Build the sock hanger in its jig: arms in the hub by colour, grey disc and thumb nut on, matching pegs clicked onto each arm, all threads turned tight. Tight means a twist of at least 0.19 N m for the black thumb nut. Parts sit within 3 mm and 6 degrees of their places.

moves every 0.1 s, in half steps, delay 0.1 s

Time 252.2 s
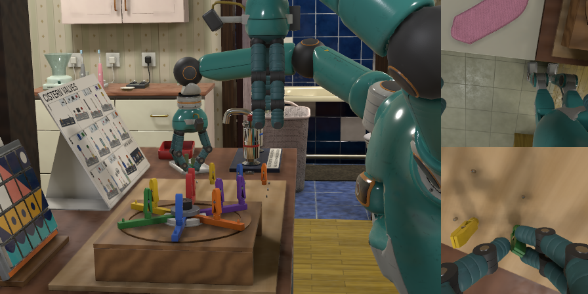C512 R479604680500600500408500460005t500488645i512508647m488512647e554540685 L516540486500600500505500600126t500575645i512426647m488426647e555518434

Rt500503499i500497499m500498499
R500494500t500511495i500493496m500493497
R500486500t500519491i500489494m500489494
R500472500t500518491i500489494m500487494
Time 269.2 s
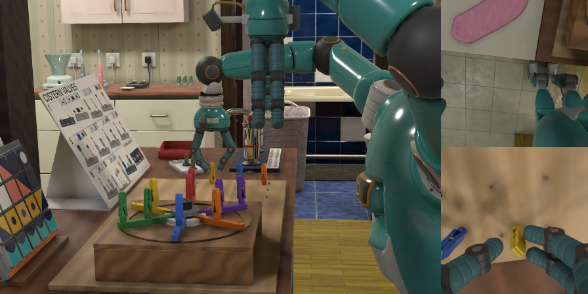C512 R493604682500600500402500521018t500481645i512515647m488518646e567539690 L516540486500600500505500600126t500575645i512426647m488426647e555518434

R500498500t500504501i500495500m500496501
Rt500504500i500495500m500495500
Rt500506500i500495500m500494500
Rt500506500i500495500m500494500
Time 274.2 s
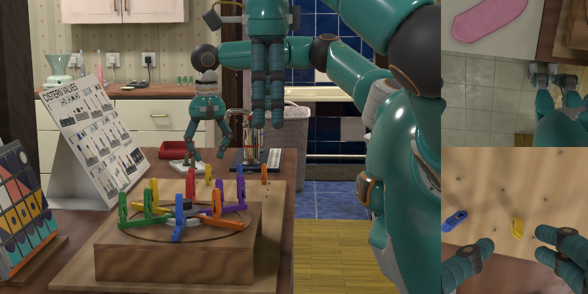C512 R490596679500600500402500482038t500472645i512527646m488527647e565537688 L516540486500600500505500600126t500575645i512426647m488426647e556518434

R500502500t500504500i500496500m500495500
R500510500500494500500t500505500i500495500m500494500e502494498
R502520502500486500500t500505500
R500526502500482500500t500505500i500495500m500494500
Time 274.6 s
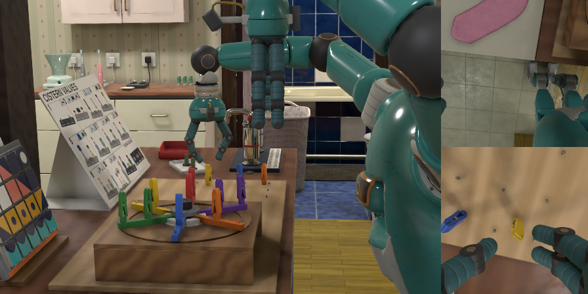C512 R490598679500600500402500479030t500476645i512524646m488523647e565537688 L516540486500600500505500600126t500575645i512426647m488426647e556518434

R502530502500484500500t500505500i500495500m500494500
R500524500t500505500i500495500m500494500
R500518500t500505500i500495500m500494500
R500510500t500505500i500495500m500494500
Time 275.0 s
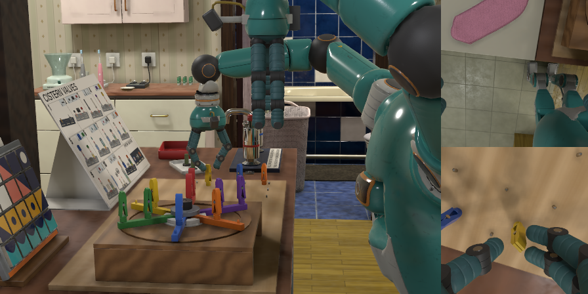C512 R490603679500600500404500471019t500482645i512518646m488516647e565537688 L516540486500600500505500600126t500575645i512426647m488426647e556518434

R500504500t500505500i500495500m500494500
Rt500505500i500495500m500494500
Rt500505500i500495500m500494499
R500500500500498500500t500505500i500495500m500494499
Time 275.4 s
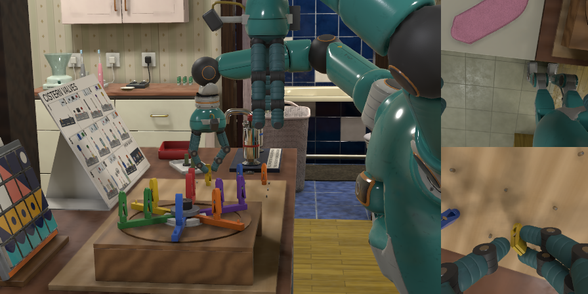C512 R490604679500600500404500471006t500488645i512513647m488509647e564538689 L516540486500600500505500600126t500575645i512426647m488426647e556518434

Rt500501500i500499500m500499500
Rt500507496i500495497m500495497
Rt500514493i500489495m500490495
R500494500t500519490i500485493m500486493
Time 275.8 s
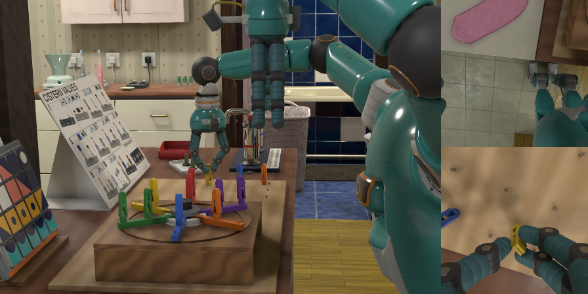C512 R490604679500600500405500470003t500490645i512511646m488507646e564538689 L516540486500600500505500600126t500575645i512426647m488426647e556518434

R500486500t500517491
R500472500i500484493m500491496
R500464500i500482492m500496499
R500462500
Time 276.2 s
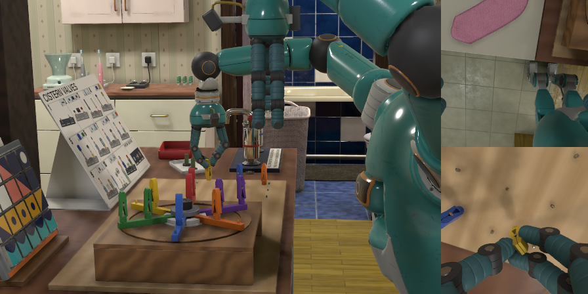C512 R490600679500600500405500470000t500492644i512512646m488501644e565537689 L516540486500600500505500600126t500575645i512426647m488426647e555518434

R500466500
R500480500
hold
hold
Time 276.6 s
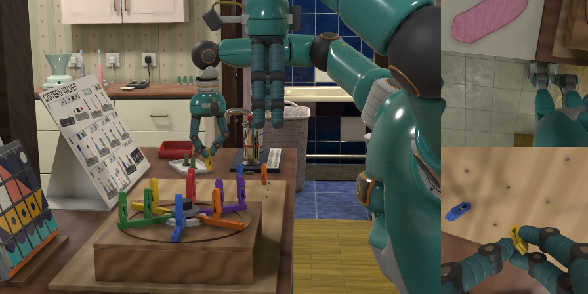C512 R490594679500600500405500470000t500492644i512512646m488501644e565536688 L516540486500600500505500600126t500575645i512426647m488426647e556518434

R500520502492500506500
R502542502487500513500
R504550504487500513500i500481491
R502544502492500508500
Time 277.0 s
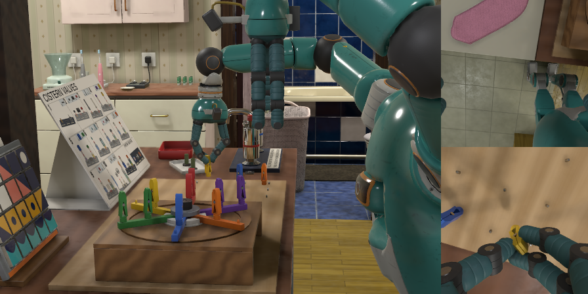C512 R491600679495600494405493470000t500492644i512512646m488501644e568538689 L516540486500600501505499600126t500575645i512426647m488426647e555518434

R500528502496500504500
hold
Rm500497499
hold
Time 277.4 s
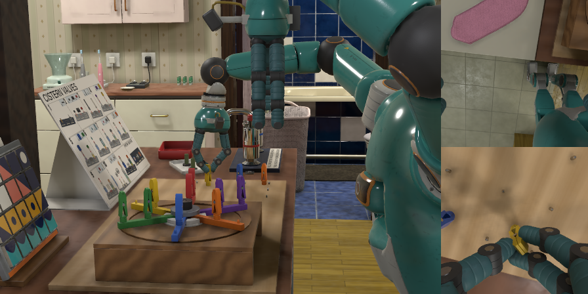C512 R491605680492599491405490470000t500492644i512512646m488501644e570539690 L516540486500600501505499600126t500575645i512426647m488426647e556518434

Rt500511495i500485494m500498500
R500506500t500504498i500495498m500499500
R500510500t500499500i500501500m500501500
R500512500t500498500i500502500m500502500
Rt500497500i500503500m500504500
Rt500496500i500503500m500505500
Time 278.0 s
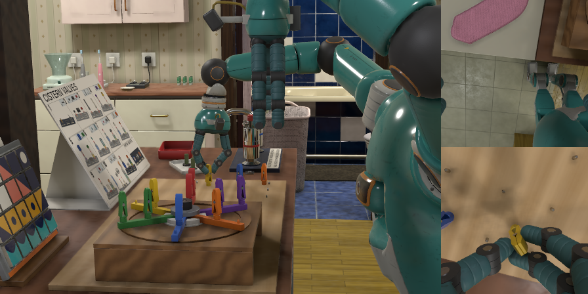C512 R491606680492599491405489470000t500490644i512514647m488502644e570539690 L516540486500600501505499600126t500575645i512426647m488426647e556518434

R500496498t500486501i500511500m500517502
R500486500t500489501i500509500m500517502
R500474500t500492501i500504500m500514502
R500470502
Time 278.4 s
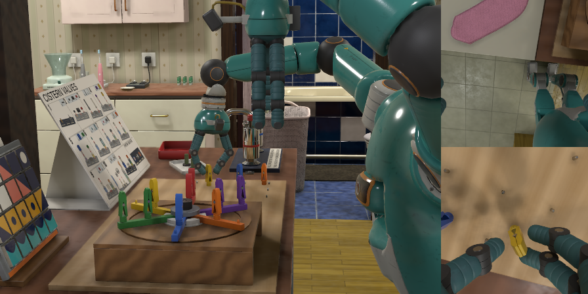C512 R490605680492599491405490470022t500480645i512522647m488515646e570539690 L516540486500600500505500600126t500575645i512426647m488426647e556518434

R500470502i500499500
R502480500t500499500m500502500
hold
R500500500
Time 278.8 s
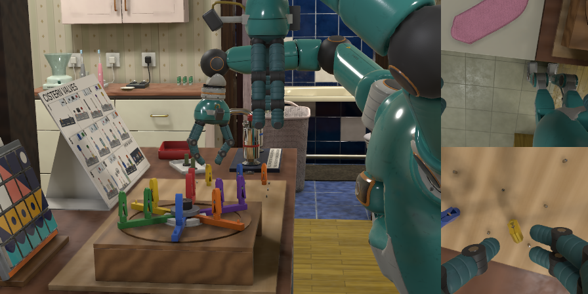C512 R491599680492599491405489470028t500477645i512523647m488522647e571539690 L516540486500600500505500600126t500575645i512426647m488426647e556518434

hold
Rt500496500i500504500m500504500
R498494498506504496500t500495500m500505500
R496488496510508490500i500504500
R496486494511510487500
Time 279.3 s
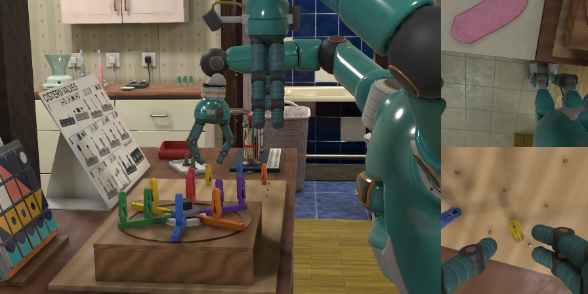C512 R491599680493600493405491471034t500474645i512525647m488525647e570538690 L516540486500600500505500600126t500575645i512426647m488426647e555518434

R496486496510510490500
R498490498506506494500
hold
hold
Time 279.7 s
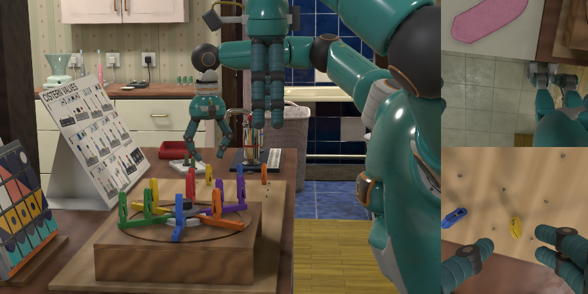C512 R490596679500600500403500477038t500472645i512527647m488527647e565537688 L516540486500600500505500600126t500575645i512426647m488426647e555518434

hold
R500512498500512500500t500505500i500494500m500495500
R502522498500524500500
R504530498500528500500t500505500m500495500e502498500
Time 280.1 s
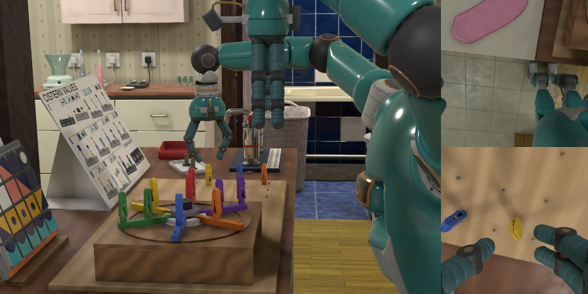C512 R490598679500600500401500483034t500474645i512525647m488525647e565537689 L516540486500600500505500600126t500575645i512426647m488426647e556518434

R502530498500526500500t500505500i500494500m500495500
R502524498500516500500t500505500i500494500m500495500
R502518500500506500500t500505500i500494500m500495500
R500510500t500505500i500494500m500495500
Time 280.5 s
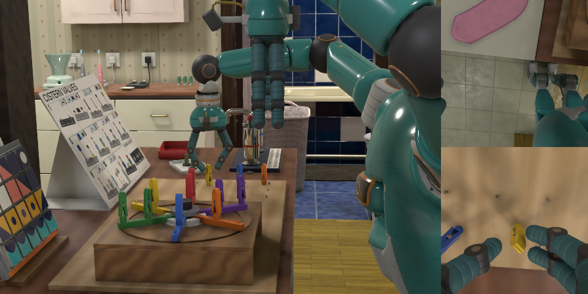C512 R491603678500600500400500498021t500480645i512518647m488519647e565537689 L516540486500600501505500600126t500575645i512426647m488426647e556518434

Rt500505500i500494500m500495500
R500502500t500505500i500494500m500495500
Rt500505500i500494500m500495500
Rt500505500i500494500m500495500
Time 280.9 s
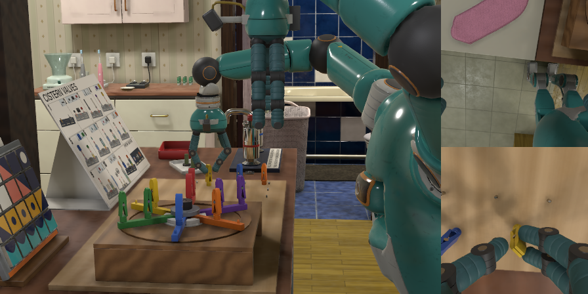C512 R491604678500600500400500498009t500486645i512511647m488514647e565538689 L516540486500600501505500600126t500575645i512426647m488426647e556518434

Rt500505500i500494500m500495500
Rt500501499i500498499m500499499
Rt500507496i500494496m500494497
Rt500514493i500489494m500489495
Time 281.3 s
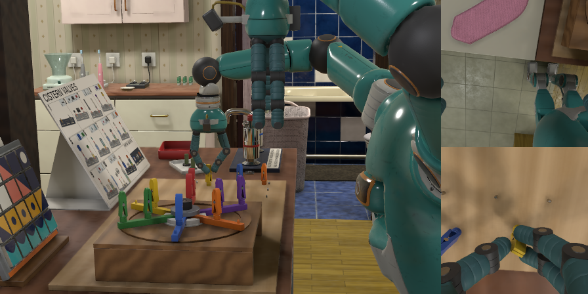C512 R491604678500600500400500498004t500488646i512507647m488511647e565538689 L516540486500600501505500600126t500575645i512426647m488426647e556518434

R500498500t500519490i500486493m500485493
R500492500t500517491i500489495
R500484500t500516492i500492497m500484493
R500474500i500496498m500482492
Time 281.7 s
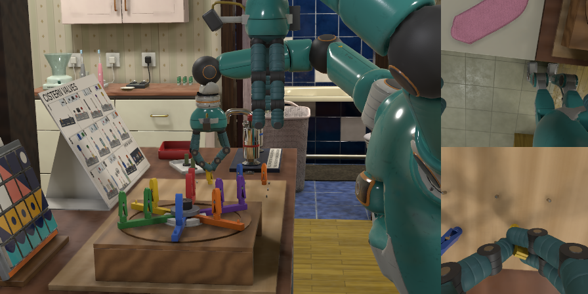C512 R491603678500600500400500498000t500492644i512501644m488511646e565538689 L516540486500600500505500600126t500575645i512426647m488426647e556518434

R500464500
R500462500
R500466498
R498480498
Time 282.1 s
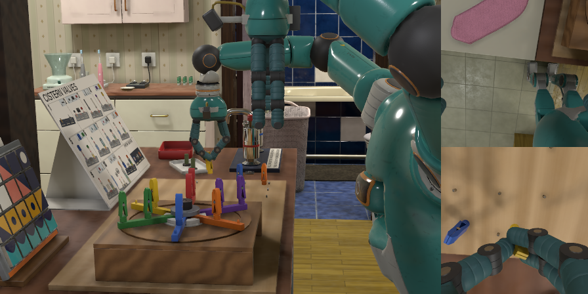C512 R491596679500600500400500498000t500492644i512501644m488511647e565537689 L516540486500600500505500600126t500575645i512426647m488426647e556518434

hold
hold
hold
R502522498504500504500
R502542496506500508500i500496499m500481491
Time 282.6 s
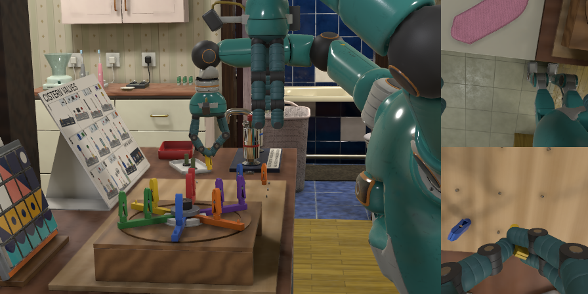C512 R491594678500600500400500498000t500492644i512501644m488511647e565536688 L516540486500600500505500600126t500575645i512426647m488426647e556518434

R502550496504500508500
R502544498
R500526500
R500510500
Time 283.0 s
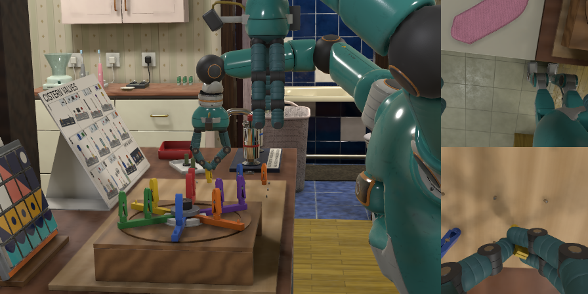C512 R491604678496600503400496498000t500492644i512501645m488511647e567538689 L516540486500600500505500600126t500575645i512426647m488426647e556518434

hold
hold
hold
R500504500i500497499
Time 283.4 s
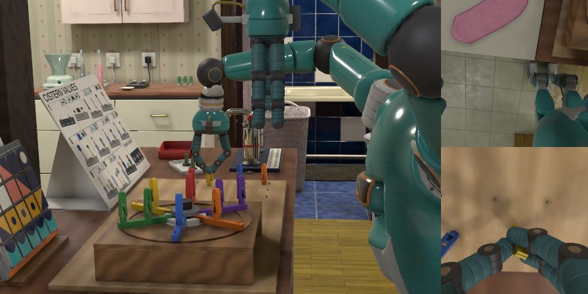C512 R491605678495600503400495498000t500492644i512501645m488511646e567538689 L516540486500600501505500600126t500575645i512426647m488426647e556518434

hold
hold
R500508500t500508497i500499500m500490496
R500512500t500500499i500499500m500499500
R500514500t500499500i500502500m500501500
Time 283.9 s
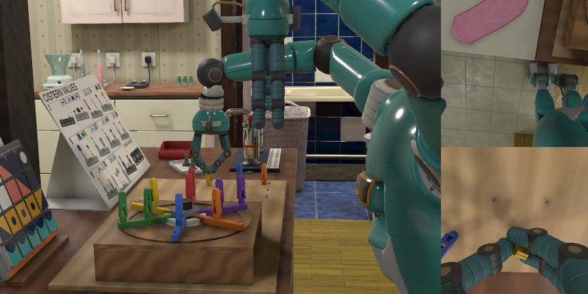C512 R491605678495600503400495498000t500492644i512501645m488512646e567538689 L516540486500600501505499600126t500575645i512426647m488426647e556518434

Rt500497500i500503500m500502500
Rt500497500i500505500m500503500
R500496500t500491501i500513501m500508500
R500486500t500487501i500517502m500511500
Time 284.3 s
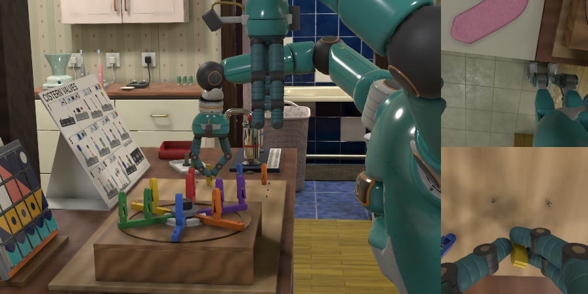C512 R491607678496600503400496498005t500488644i512505645m488515647e567539689 L516540486500600500505500600126t500575645i512426647m488426647e555518434

R500474500t500490501i500515502m500507500
R500468500m500503500
R500470500
R500482500i500502500
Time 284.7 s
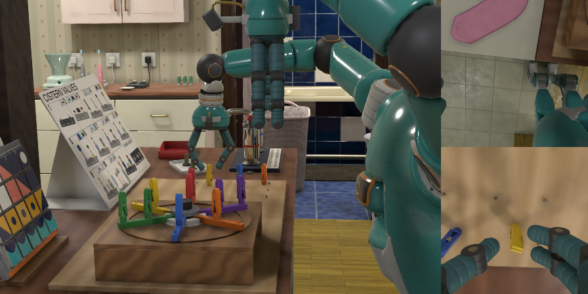C512 R491601678495600503400495498028t500477645i512521647m488523647e567538689 L516540486500600501505500600126t500575645i512426647m488426647e556518434

R500494500
Ri500501500
hold
R500500500500498500500t500496500i500504500m500504500
R500496502500486498500t500495500i500505500
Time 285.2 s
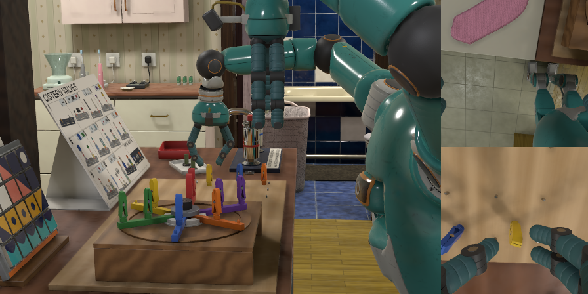C512 R491600678495600503400495498029t500477645i512522647m488523647e567538689 L516540486500600500505500600126t500575645i512426647m488426647e556518434

R498492504500472498500
R496490506498460496500
R496488506496454494500
R496488506498458494500e488490493
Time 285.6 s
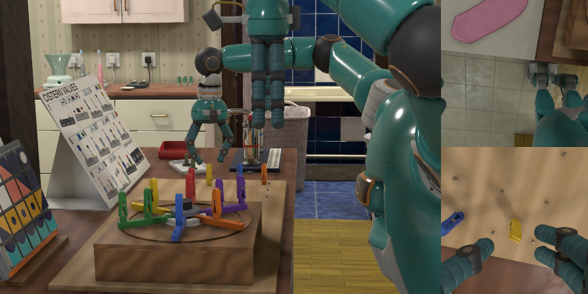C512 R490598678497600501403498475038t500472645i512527647m488527647e567538689 L516540486500600500505500600126t500575645i512426647m488426647e556518434

R498490504500466496500
R498494502500480498500
hold
hold
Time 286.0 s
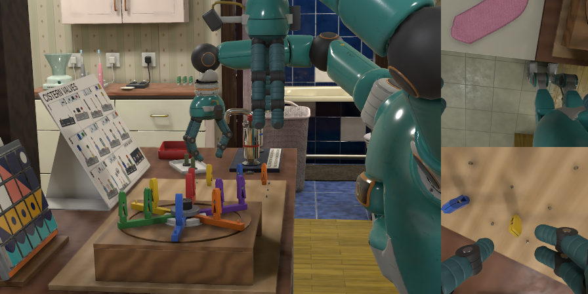C512 R490596679500600500410500456038t500472645i512527647m488527647e565536688 L516540486500600501505499600126t500575645i512426647m488426647e555518434

hold
R502510498500496500500t500504500i500496500m500495500
R504520498500490500500t500505500i500495500m500494500
R504528500500488500500i500495500m500494500
R504530500500488500500t500505500i500495500m500494500
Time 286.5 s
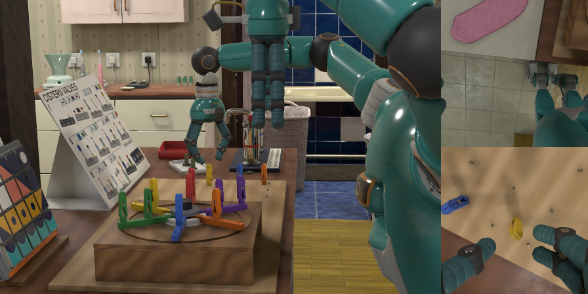C512 R490598679500600500412500453032t500475645i512524647m488523647e565537688 L516540486500600501505500600126t500575645i512426647m488426647e555518434

R502526500500492500500t500505500i500495500m500494500
R502518500t500505500i500495500m500494500
R500510500t500505500i500495500m500494500
R500504500t500505500i500495500m500494500
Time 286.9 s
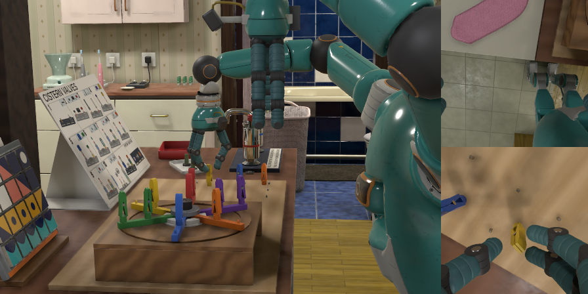C512 R491604679500600500415500447020t500481645i512519647m488517647e565538689 L516540486500600500505500600126t500575645i512426647m488426647e555518434

Rt500505500i500495500m500494500
Rt500505500i500495500m500494499
Rt500505500i500495500m500494499
Rt500505500i500495500m500494500
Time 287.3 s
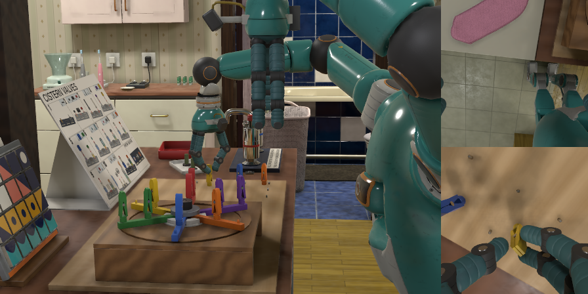C512 R491604679500600500415500448008t500487645i512513647m488510647e565538689 L516540486500600500505500600126t500575645i512426647m488426647e555518434

Rt500501500i500499500m500499500
Rt500507496i500494497m500495497
R500494500t500514493i500489495m500490495
R500486500t500518490i500485493m500487493
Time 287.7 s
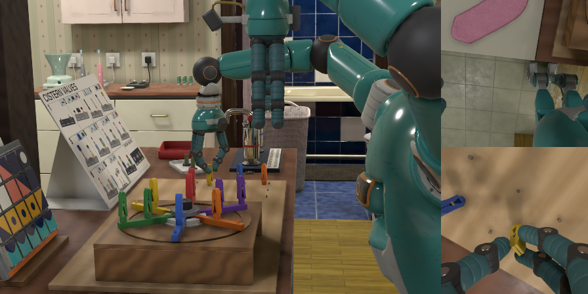C512 R491604679500600500415500448004t500488646i512511647m488507647e565538689 L516540486500600500505500600126t500575645i512426647m488426647e555518434

R500472500i500485493
R500464500t500516492i500483492m500491495
R500462500i500482492m500494498
R500466500m500496499
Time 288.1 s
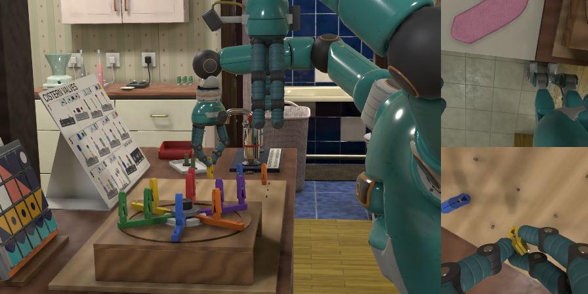C512 R491599679500600500415500448000t500492643i512511647m488501643e566537689 L516540486500600500505500600126t500575645i512426647m488426647e555518434

R498480500
hold
R500500500
Ri500481491
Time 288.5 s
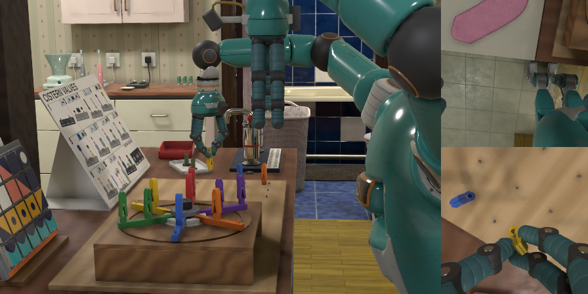C512 R491594679500600500415500448000t500492644i512511647m488501644e566537688 L516540486500600500505500600126t500575645i512426647m488426647e555518434

R500498496500498500500
R493488474500490500500
R484476449498478500500
R475472421498468500500
R468474399496460502500e453478474
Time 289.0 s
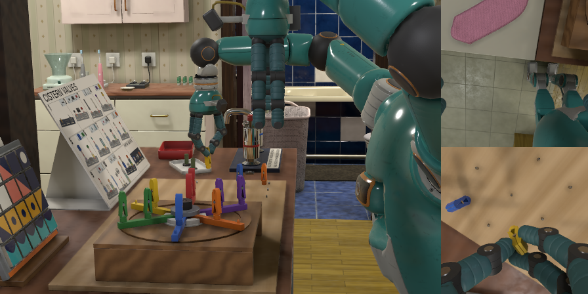C512 R489592674500600500419500441000t500492644i512511647m488501644e563536687 L516540486500600500505500600126t500575645i512426647m488426647e555518434

R465476389496456502500
R465478389496454500500
R465482391496456500500i500480490m500497499
R465482389496456500500
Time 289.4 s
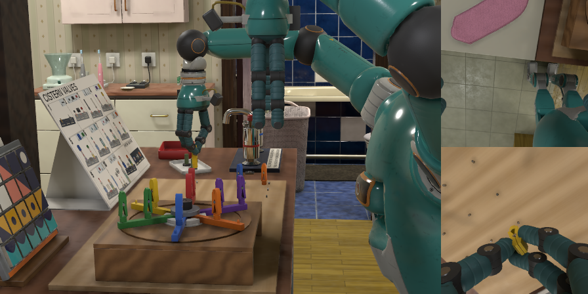C512 R482587651500600498442498419000t500492644i512511647m488501644e552531681 L516540486500600500505500600126t500575645i512426647m488426647e555518434

R465484389496456500500e436482445
R465484389496456500500e435482439
R465484389496456500500e437488435
R465486389496456498500e437492427
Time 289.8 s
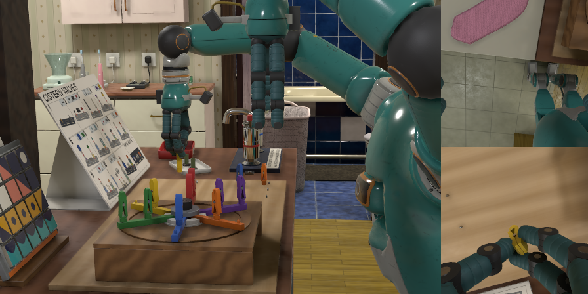C512 R475583627501600495471496404000t500492644i512511647m488501644e538528670 L516540486500600500505500600126t500575645i512426647m488426647e555518434

R465490389498456498500e438498421
R463488389496456500500e442498414
R465492391496456500500
R465490389496456498500
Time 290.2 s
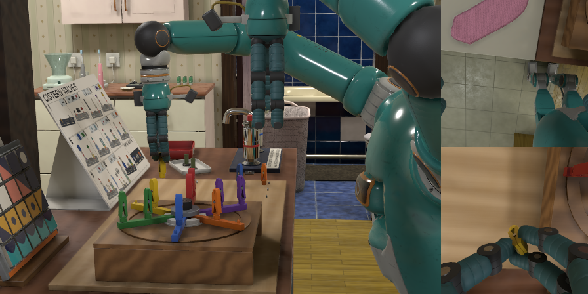C512 R467580603504600494504494400000t500492644i512511647m488501644e524527652 L516540486500600500505500600126t500575645i512426647m488426647e555518434

R465496391498456498500
R468502397498458500500t500514493i500479489m500498499e463512391
R477510421498468500500
R486514451498480500500
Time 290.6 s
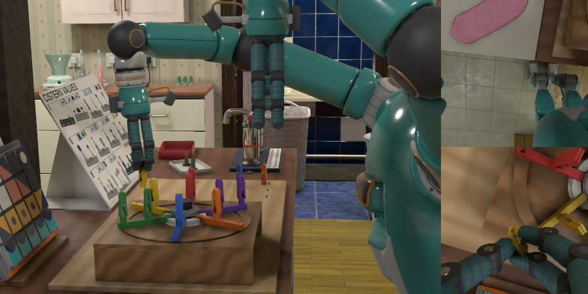C512 R460580580508599494536491407000t500492644i512511647m488501644e514530630 L516540486500600500505500600126t500575645i512426647m488426647e555518434

R493512480
R496504496
hold
hold
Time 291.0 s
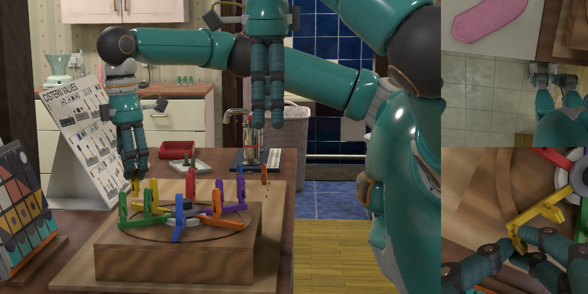C512 R458582573509599494544491411000t500492644i512511647m488501644e512532622 L516540486500600500505500600126t500575645i512426647m488426647e556518434

R502502502496504498500
R502502504494510496500
Ri500479489m500499500
R500502502
